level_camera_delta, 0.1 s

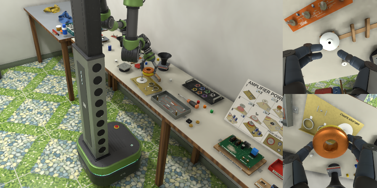R 95 976 1681, 2 100 0, -87 1 50, 79, tips 0 -48 145, 12 49 147, -12 49 147. L -99 1035 2114, 0 100 1, 19 1 -98, 34, tips 0 26 129, 12 -25 130, -12 -25 130. Base. Camera 1101, 2 58 82, 100 -4 0

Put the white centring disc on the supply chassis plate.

R457501538500499501485t500540491i500467495m500466495 L500502500500500500501t500500500i500500500m500500500 B500500500
